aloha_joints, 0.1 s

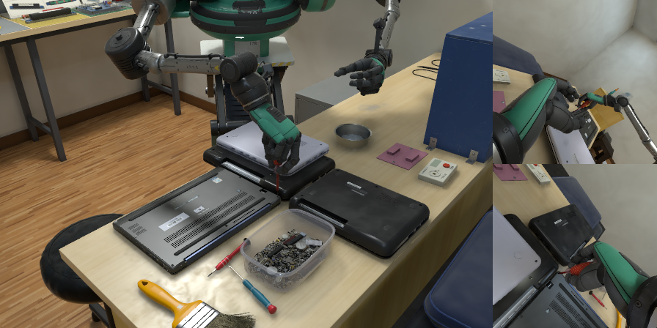R joints 70 22 -66 81 61 -65 -6, 578 4 98, 2 -12 -99, 56 82 -8, 9, tips 19 33 124, 24 59 126, 6 55 125, -10 43 56, -22 42 51. L joints -66 59 31 138 41 22 95, 363 211 207, 37 -93 -2, -93 -36 -3, 42, tips 15 -18 124, 23 -75 126, 6 -75 125, -10 -40 66, -21 -39 60. Torso joints 228. Base. Camera 1373 -137 584, -85 8 -51, 11 99 -2
[-1.155, 1.021, 0.547, 2.401, 0.715, 0.386, 1.656, 0.44, 0.015, -0.018, 0.124, 0.023, -0.075, 0.126, 0.006, -0.075, 0.125, -0.010, -0.040, 0.066, -0.021, -0.039, 0.060, 1.226, 0.391, -1.152, 1.418, 1.063, -1.133, -0.099, 0.10, 0.019, 0.033, 0.124, 0.024, 0.059, 0.126, 0.006, 0.055, 0.125, -0.010, 0.043, 0.056, -0.022, 0.042, 0.051, 0.228, 0.000, 0.000, 0.000]

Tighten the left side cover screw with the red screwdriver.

[-1.155, 1.021, 0.546, 2.401, 0.715, 0.386, 1.656, 0.44, 0.015, -0.018, 0.125, 0.023, -0.075, 0.126, 0.006, -0.075, 0.125, -0.010, -0.041, 0.066, -0.021, -0.039, 0.060, 1.229, 0.391, -1.150, 1.419, 1.065, -1.137, -0.098, 0.01, 0.019, 0.044, 0.121, 0.022, 0.050, 0.122, 0.006, 0.054, 0.124, -0.010, 0.044, 0.056, -0.021, 0.042, 0.050, 0.228, 0.000, 0.000, 0.000]
